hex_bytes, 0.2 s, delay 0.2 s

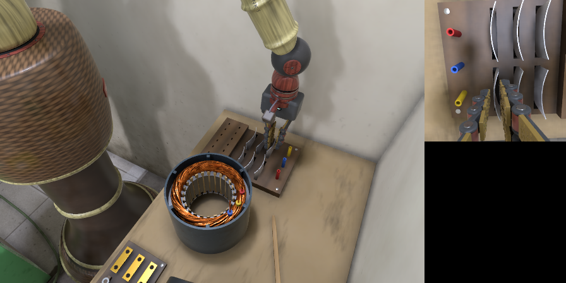R 151 624 529, -1 100 0, -87 -1 50, 14. Camera 684, -3 76 65, 100 4 0

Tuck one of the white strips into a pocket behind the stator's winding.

80280780580F7F5801FFE
